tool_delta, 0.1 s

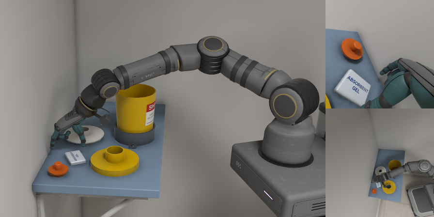R -244 614 1163, -4 98 19, -97 0 -24, 50, tips 13 -3 104, 13 82 105, 5 37 63. Base. Camera 652, 2 39 92, 100 -4 0

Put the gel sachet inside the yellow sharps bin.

R503496493500500500499t500500500i500500500m500500500 B500500500
